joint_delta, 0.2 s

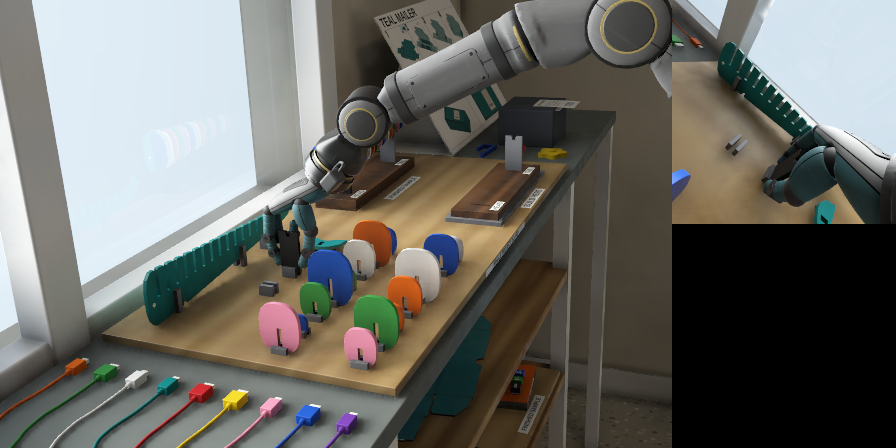R joints -6 44 3 72 -6 27 15, 660 99 37, 0 9 -100, 100 -1 0, 13, tips 13 21 104, 12 56 105, 5 36 55. Torso joints 516. Base. Camera 131 1017 457, 42 -84 -34, -90 -43 -6

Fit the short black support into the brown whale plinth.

R515430511544509526487487t501515496i502486496m500500499 B500500500
